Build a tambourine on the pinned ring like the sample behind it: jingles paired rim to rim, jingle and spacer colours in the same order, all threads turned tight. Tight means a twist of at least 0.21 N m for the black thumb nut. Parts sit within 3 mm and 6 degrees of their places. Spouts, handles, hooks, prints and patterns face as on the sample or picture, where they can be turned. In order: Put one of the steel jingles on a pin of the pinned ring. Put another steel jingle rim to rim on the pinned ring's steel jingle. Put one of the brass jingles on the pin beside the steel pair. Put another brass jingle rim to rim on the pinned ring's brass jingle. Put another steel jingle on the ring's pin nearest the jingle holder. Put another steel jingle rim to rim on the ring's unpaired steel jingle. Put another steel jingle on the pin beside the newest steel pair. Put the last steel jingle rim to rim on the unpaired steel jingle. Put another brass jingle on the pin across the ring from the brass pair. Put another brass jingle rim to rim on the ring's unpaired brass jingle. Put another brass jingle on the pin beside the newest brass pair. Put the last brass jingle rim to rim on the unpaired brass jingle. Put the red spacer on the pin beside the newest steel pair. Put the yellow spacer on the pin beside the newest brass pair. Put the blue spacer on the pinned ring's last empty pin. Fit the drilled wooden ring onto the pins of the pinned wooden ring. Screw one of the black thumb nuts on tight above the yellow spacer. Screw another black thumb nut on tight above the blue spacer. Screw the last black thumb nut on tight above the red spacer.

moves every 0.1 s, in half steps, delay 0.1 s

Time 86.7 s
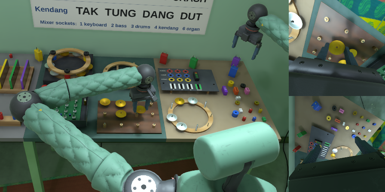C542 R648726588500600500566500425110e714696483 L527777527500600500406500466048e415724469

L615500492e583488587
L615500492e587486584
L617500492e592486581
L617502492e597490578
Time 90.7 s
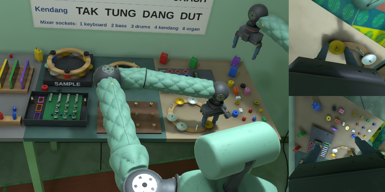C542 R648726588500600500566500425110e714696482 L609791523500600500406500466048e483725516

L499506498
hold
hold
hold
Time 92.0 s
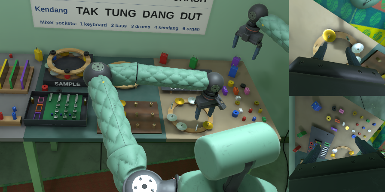C542 R648726588500600500566500425110e714696483 L597778523500600500406500466059e474719512

L388500507e400510452
L386502506e402512446
L388502505e406512443
L390500505e411512440
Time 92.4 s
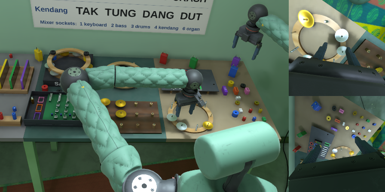C542 R648726588500600500566500425110e714696482 L573778525500600500406500466059e452720502

L390500505e414510437
L388500507e419512434
L390500507e425512433
L388502507e428514430
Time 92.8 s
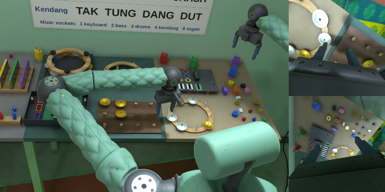C542 R648726588500600500566500425110e714696483 L550778527500600500406500466059e433722488

L388500505e429514426
L388500505e435512425
L390500505
L390500507
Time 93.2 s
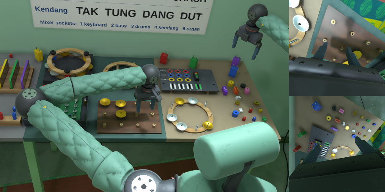C542 R648726588500600500566500425110e714696483 L526778528500600500406500466059e417724471

L396500507
L405504505
L430516502
L454528502e487504476
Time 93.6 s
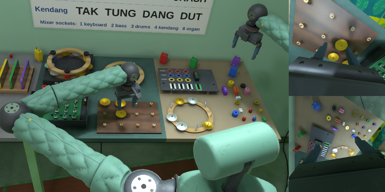C542 R647726588500600500566500425110e714696483 L505778530500600500406500466059e405728455

L479530501e496502493
L494526501
L502518499
L502508499
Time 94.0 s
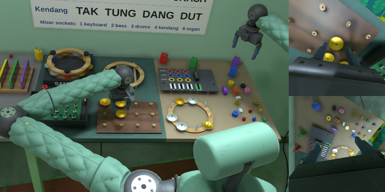C542 R648726588500600500566500425110e714696483 L501784530500600500406500466059e403729450

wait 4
L503500497
L505500497
hold
L504500499
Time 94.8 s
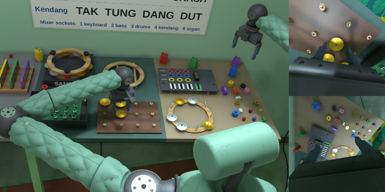C542 R647726588500600500566500425110e714696483 L501785530500600500406500466059e403730450

hold
hold
L500512498
L501522496
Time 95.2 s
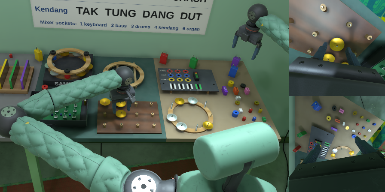C542 R648726588500600500566500425110e714696483 L501785530500600500406500466059e403730451

L503526497
L502520499
L502512499
hold
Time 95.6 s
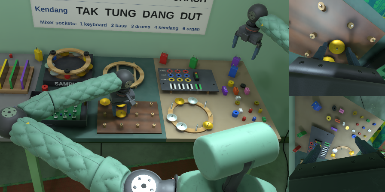C542 R648726588500600500566500425110e714696483 L502789530500600500406500466059e403731451

hold
L500500498500500500485
hold
hold
hold
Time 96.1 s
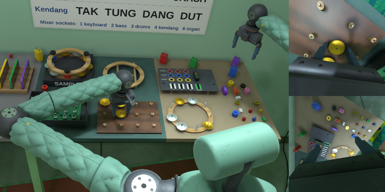C542 R648726588500600500566500425110e714696483 L501790530500600500406500466053e403731451

L502496499
L502484499
L504468499500500500494
L513450497500498500500
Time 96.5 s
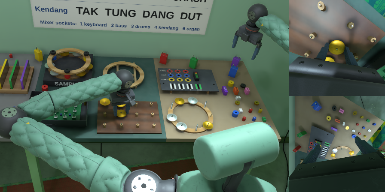C542 R648726588500600500566500425110e714696483 L502789530500600500406500466048e403731451

L528442496500494500500
L555458494500490500500e530478548
L582478492500486500500e544478568
L603492491500482502500e553484582
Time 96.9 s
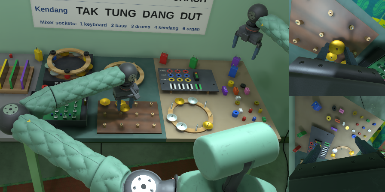C542 R648726588500600500566500425110e714696483 L507779530500600500407500462048e406728455

L609500490500480500500e560492586
L613500489500480500500e566486587
L613502489500480498500e574488587
L615500490500478500500e575486585
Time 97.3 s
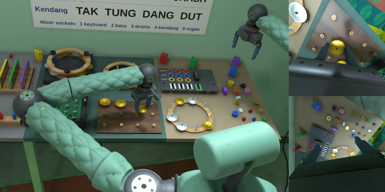C542 R648726588500600500566500425110e714696483 L529778529500600500413500450048e417724471

L613500489500478500500
L611500491500480500500
L611500491500480498500
L613500489500480498500e594490573
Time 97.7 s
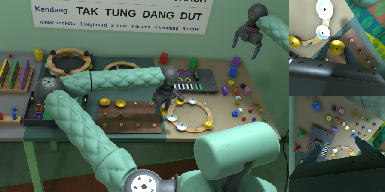C542 R648726588500600500566500425110e714696483 L552778527499600500422499437048e433722488

L611500491500480500500e597488570
L613500489500480500500e604490567
L613502489502478499500e605496561
L613502491502478499500e604496555
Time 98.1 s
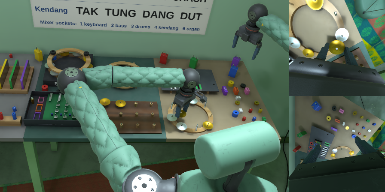C542 R648726588500600500566500425110e714696483 L576778525500600499432499426048e452719502

L609500490500480500500e608492549
L601504490500482500500
L588510492500484498500
L565528494500488498500
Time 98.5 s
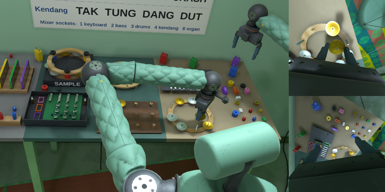C542 R648726588500600500566500425110e714696483 L599778523499600500444500417048e474717512

L538540496500492500500
L515540497
L505530497
L499518498e500510502
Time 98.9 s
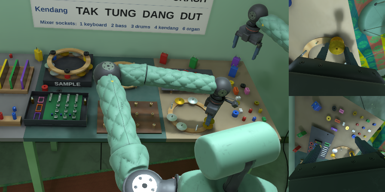C542 R648726588500600500566500425110e714696483 L609785523499600500450499414048e484721516

Le504500501
L498502500
hold
hold
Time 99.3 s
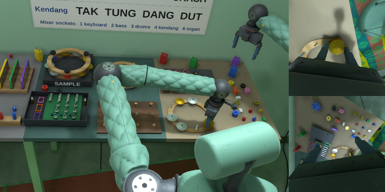C542 R648726588500600500566500425110e714696482 L609787523500600500449500414048e484721516

hold
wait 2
L497502497
L494502499
hold
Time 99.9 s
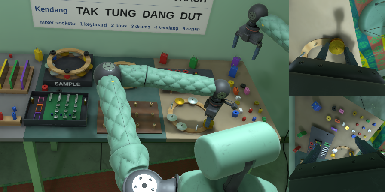C542 R648726588500600500566500425110e714696482 L608787523500600500449500414048e484721516

hold
hold
L500502498
L501506496
L501508496
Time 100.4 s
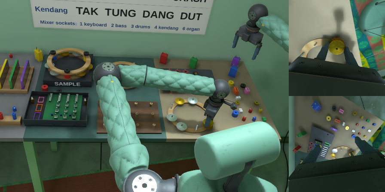C542 R648726588500600500566500425110e714696482 L608788523500600500449500414048e483721516

L499510498
L498510500
L499510498
L500510498
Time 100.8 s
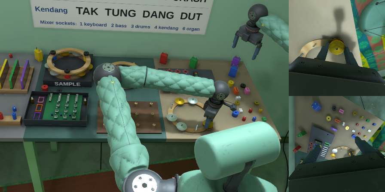C542 R648726588500600500566500425110e714696483 L608790523500600500449500414048e483722516

L500510498
L499508498500500500511
hold
hold
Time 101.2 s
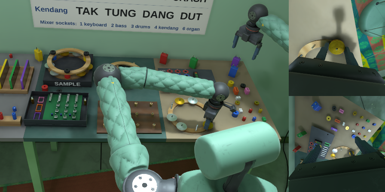C542 R648726588500600500566500425110e714696482 L608791523500600500449499414059e484723516

hold
hold
hold
L498484500
L498466500
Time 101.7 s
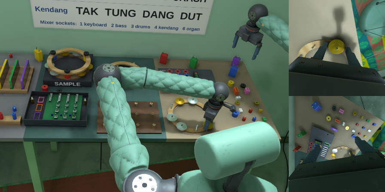C542 R648726588500600500566500425110e714696482 L608791523499600500449499414059e484724516

L490446500500498498500
L477438501
L452450505502494500500e459474482
L428472510500492500500e436486475
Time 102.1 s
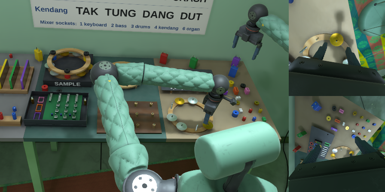C542 R648726588500600500566500425110e714696483 L605780523500600500450500413059e481719515

L406488515500490500500e417498467
L395498519500488500500e411508461
L389502519500486500500e408514456
L389500519500486500500e410514453
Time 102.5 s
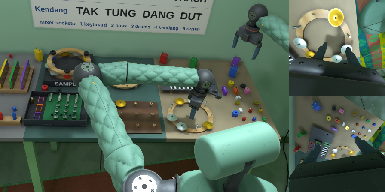C542 R648726588500600500566500425110e714696483 L586777527500600500458500409059e464717508

L389500518500486502500e411512449
L391502518500488502500e416510446
L393500520500488500500e419508442
L391500520500488500500
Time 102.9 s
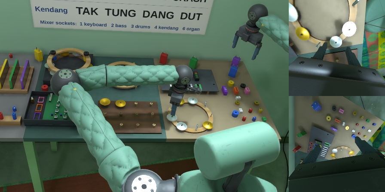C542 R648726588500600500566500425110e714696482 L563777531500600500466500406059e444719496

L391500518500488500500
L391502518500486502500
L391502520500486502500e438510440
L393500518500488500500e442508439
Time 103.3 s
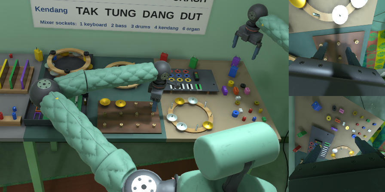C542 R648726588500600500566500425110e714696483 L540777536500600500476500403059e427722482

L391500518502488500500e445510438
L391500518501486502500e450514441
L393500518500486502500e457508445
L395500519500488500500
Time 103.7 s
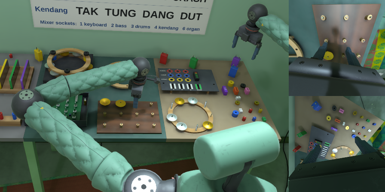C542 R647726588500600500566500425110e714696483 L516777540500600500485500401059e415724468

L395500521500488500500
L393500518500488502500
L399500518501488502500
L408500516502488500500e478504462
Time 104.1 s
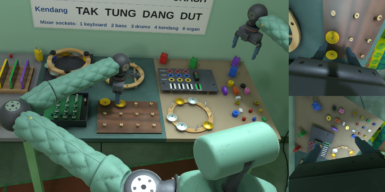C542 R647726588500600500566500425110e714696483 L494777544500600500494500400059e406726456

L432508511500492500500
L453518508500494500500
L479526503
L494522499
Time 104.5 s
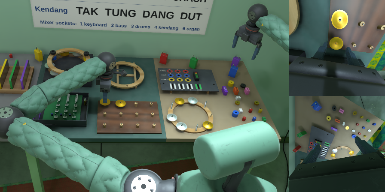C542 R648726588500600500566500425110e715696483 L481780547501600500499500400059e402728448

L501514496
L502508499
hold
hold
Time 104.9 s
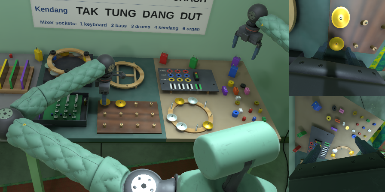C542 R647726588500600500566500425110e714696483 L480783547501600500499500400059e401729447

hold
hold
hold
L505498497
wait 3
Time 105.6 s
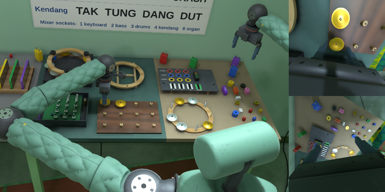C542 R648726588500600500566500425110e714696483 L481783547500600500499500400059e402729448

L502510499
L502522499
L500526500
L500522500
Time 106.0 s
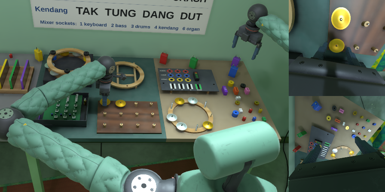C542 R648726588500600500566500425110e714696483 L481785547500600500499500400059e402729448

hold
hold
hold
L502500499500500502484
hold
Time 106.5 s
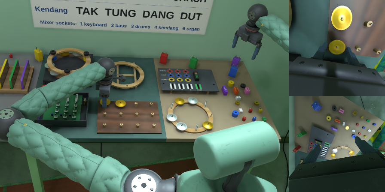C542 R648726588500600500566500425110e714696483 L481788547500600500499500400059e402730448

hold
L501500496
hold
hold
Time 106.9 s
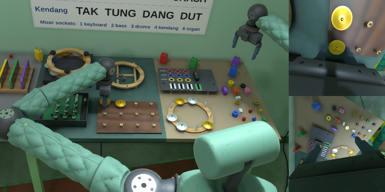C542 R648726588500600500566500425110e714696483 L481788547500600500499500400050e402730448

L500490498500500500492
L500474498
L509460498
L521450497500498500500
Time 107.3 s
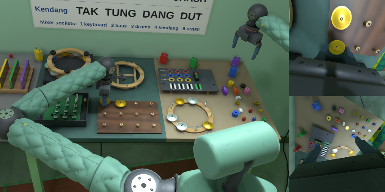C542 R647726588500600500566500425110e714696483 L480785547500600500499500400050e402730448

L546456496500494500500e519478533
L575474495500492500500
L598490492500490500500
L609498492500488500500
